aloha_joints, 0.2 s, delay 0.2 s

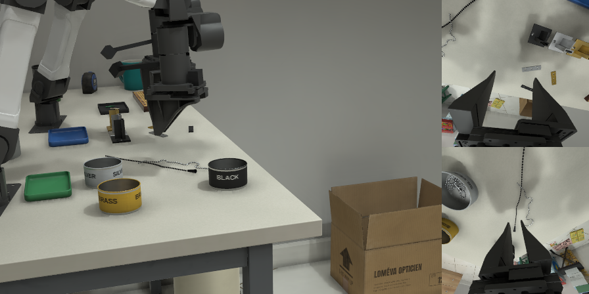R joints 21 18 92 68 91 43, 357 -158 82, 3 0 -100, 38 92 1, 21. L joints 37 27 75 77 92 51, 339 55 104, 4 1 -100, -24 97 0, 75. Camera 371 -1332 363, 9 96 -27, 99 -10 -3
[0.645, 0.471, 1.303, 1.342, 1.603, 0.884, 1.00, 0.362, 0.313, 1.611, 1.185, 1.584, 0.755, 0.29]

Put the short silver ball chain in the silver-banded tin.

[0.645, 0.471, 1.303, 1.342, 1.603, 0.884, 1.00, 0.362, 0.443, 1.543, 1.161, 1.584, 1.054, 0.28]
